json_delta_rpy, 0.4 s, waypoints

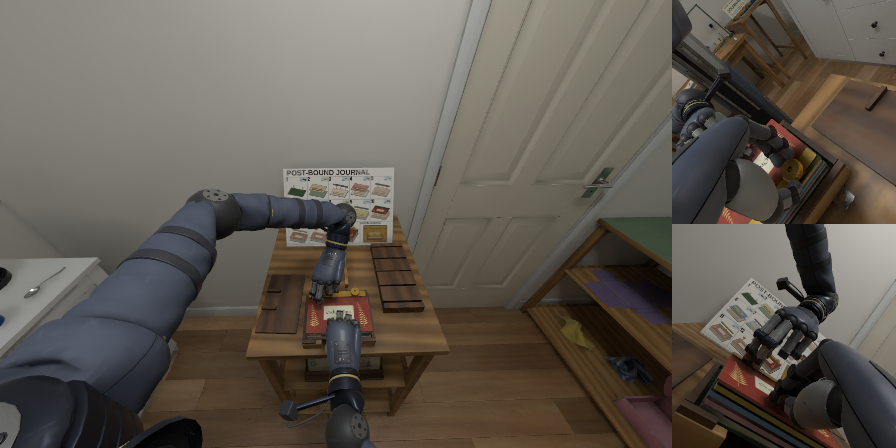R 399 121 77, 68 25 -69, 65 24 72, 0, tips 12 49 122, 22 49 125, 3 53 128, -13 47 121, -28 49 109. L 476 183 83, -8 0 -100, 100 -4 -8, 25, tips 18 -33 122, 24 -73 126, 6 -72 126, -10 -40 66, -21 -39 59. Base. Camera 131 28 633, 74 25 -63, 32 -95 0

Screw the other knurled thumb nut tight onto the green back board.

{"right": {"position": {"x": -0.3, "y": -0.5, "z": -2.9}, "rotation": {"roll": -0.1, "pitch": 0.4, "yaw": -0.1}, "thumb": {"thumb_x": 3.1, "thumb_y": -0.9, "thumb_z": -0.2}, "index": {"index_x": -0.7, "index_y": -3.9, "index_z": -1.2}, "middle": {"middle_x": 0.7, "middle_y": -6.1, "middle_z": -2.6}, "ring": {"ring_x": 0.1, "ring_y": -0.4, "ring_z": -0.2}, "little": {"little_x": 0.1, "little_y": 0.0, "little_z": 0.0}}, "left": {"position": {"x": -4.0, "y": 1.5, "z": 5.1}, "grip": 0.25, "thumb": {"thumb_x": 0.0, "thumb_y": -1.9, "thumb_z": 0.0}, "index": {"index_x": 0.0, "index_y": -0.5, "index_z": 0.0}, "middle": {"middle_x": 0.0, "middle_y": 0.4, "middle_z": 0.0}, "ring": {"ring_x": 0.0, "ring_y": 0.0, "ring_z": 0.1}, "little": {"little_x": 0.2, "little_y": 0.0, "little_z": -0.4}}}
